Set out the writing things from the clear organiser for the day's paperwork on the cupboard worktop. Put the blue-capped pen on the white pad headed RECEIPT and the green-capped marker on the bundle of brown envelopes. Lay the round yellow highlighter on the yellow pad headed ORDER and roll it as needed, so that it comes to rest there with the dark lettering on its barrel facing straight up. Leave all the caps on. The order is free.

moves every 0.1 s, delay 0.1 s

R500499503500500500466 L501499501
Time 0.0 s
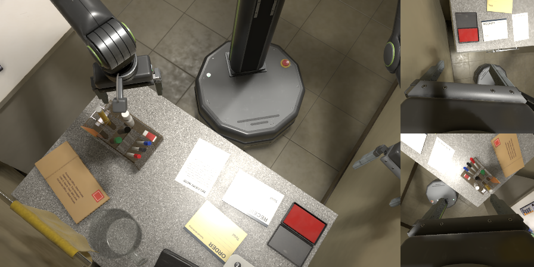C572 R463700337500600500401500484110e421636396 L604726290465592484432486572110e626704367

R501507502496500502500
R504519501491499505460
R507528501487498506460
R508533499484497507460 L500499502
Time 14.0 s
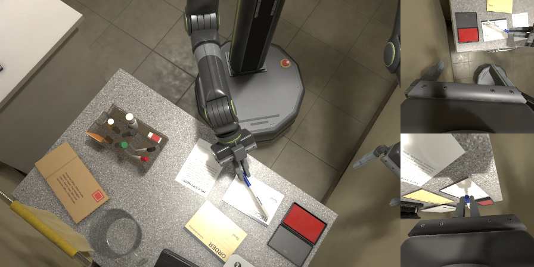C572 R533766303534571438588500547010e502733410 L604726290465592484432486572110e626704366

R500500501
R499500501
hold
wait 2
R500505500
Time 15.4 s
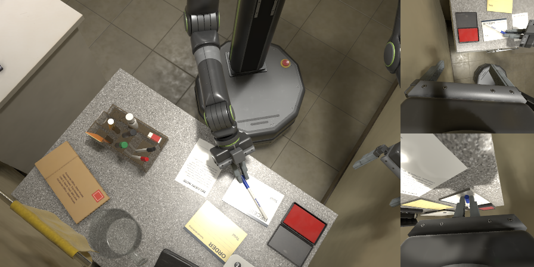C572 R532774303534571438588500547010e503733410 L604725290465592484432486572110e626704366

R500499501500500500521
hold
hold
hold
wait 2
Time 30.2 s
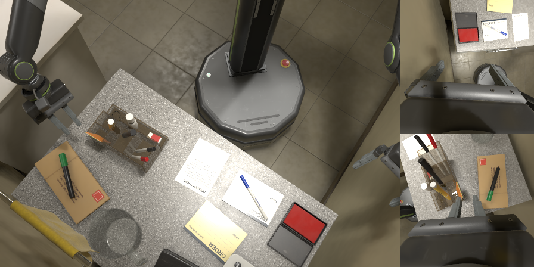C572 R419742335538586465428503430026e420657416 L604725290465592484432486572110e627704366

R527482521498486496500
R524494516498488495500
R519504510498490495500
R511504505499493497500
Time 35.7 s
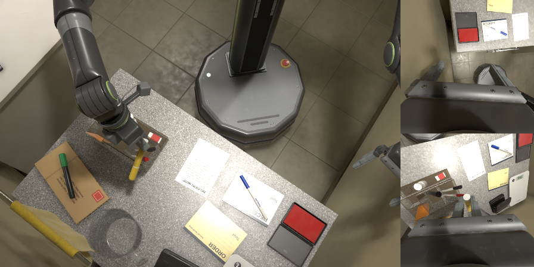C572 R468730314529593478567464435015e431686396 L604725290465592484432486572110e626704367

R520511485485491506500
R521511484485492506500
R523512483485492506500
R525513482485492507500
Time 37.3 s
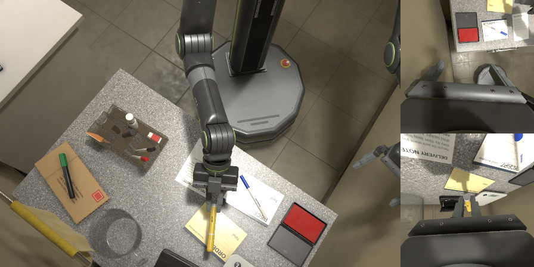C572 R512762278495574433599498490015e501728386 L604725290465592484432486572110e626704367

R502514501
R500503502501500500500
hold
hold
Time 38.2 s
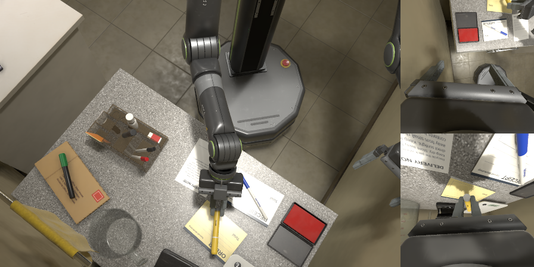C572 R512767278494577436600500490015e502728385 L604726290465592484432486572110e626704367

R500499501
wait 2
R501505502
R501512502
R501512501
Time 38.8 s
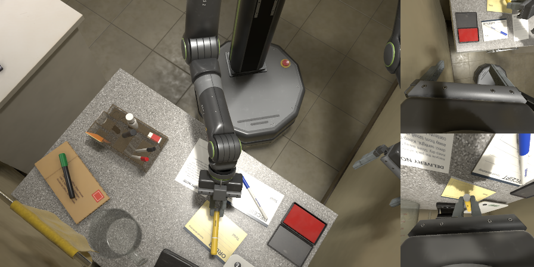C572 R513769278494577436600500490015e502728385 L604725290465592484432486572110e626704367

R500509501
R500507501
R500505502
R501502501
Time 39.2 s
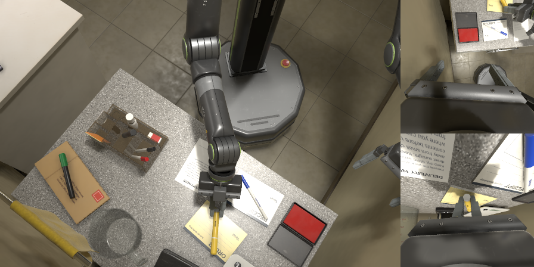C572 R513773278494577436600500490015e502728385 L604726290465592484432486572110e626704367

hold
R500499501
hold
hold
hold
R500499501500500500516
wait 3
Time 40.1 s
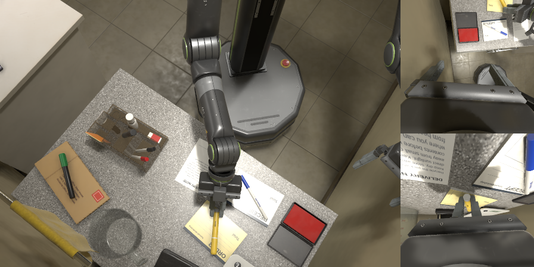C572 R513774278494577436600500490015e502728385 L604725290465592484432486572110e626704367

hold
hold
hold
hold
R501488505
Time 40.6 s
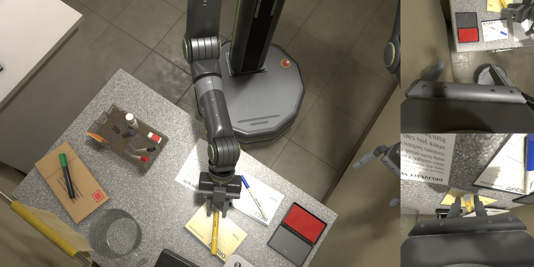C572 R513774278494577436600500490031e502728385 L604725290465592484432486572110e626704367

R501476508
R501468511
R501465512500500500539
R501466513
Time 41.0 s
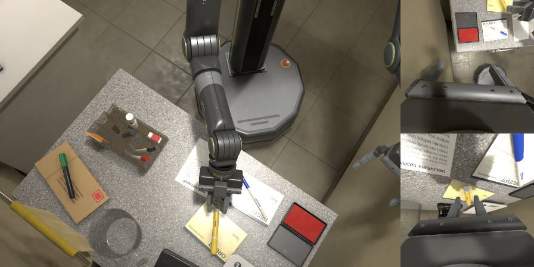C572 R513763281494577436600500490031e501729388 L604725290465592484432486572110e626704367

R501468512
R502472510
R502477509
R501486506
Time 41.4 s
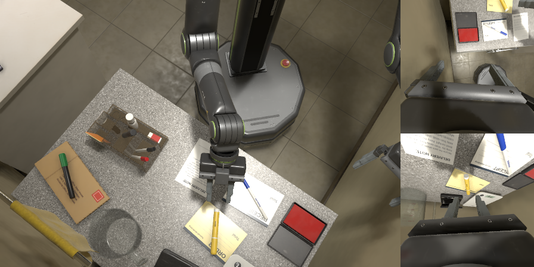C572 R513750286494577436600500490053e501729390 L604726290465592484432486572110e626704367

hold
hold
hold
hold
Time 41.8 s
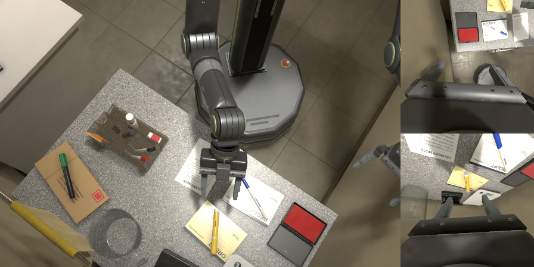C572 R513748287494577437600500490070e501729390 L604725290465592484432486572110e626704367

hold
hold
hold
hold
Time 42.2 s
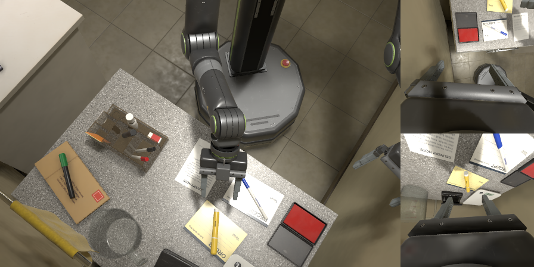C572 R513748287494577437600500490070e501729390 L604725290465592484432486572110e626704367

hold
hold
hold
hold
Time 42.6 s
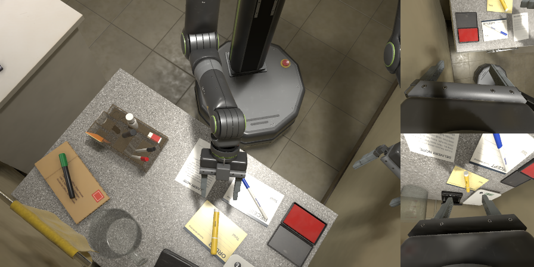C572 R513748287494577437600500490070e501729390 L604725290465592484432486572110e626704367

done
